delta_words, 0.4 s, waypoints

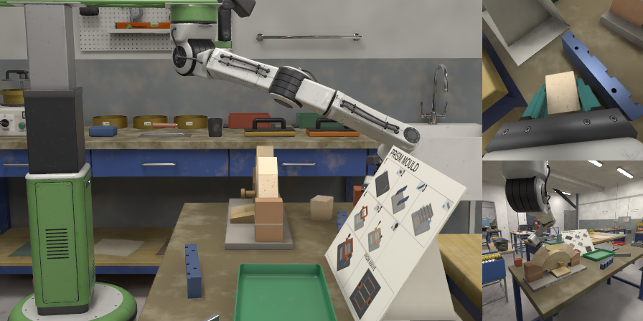R 334 425 1429, -37 72 -59, -85 0 53, 52. Base. Camera 1287, 0 18 98, 100 0 0

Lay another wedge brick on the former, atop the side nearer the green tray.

R left 2 up 15 close 10 B500500500
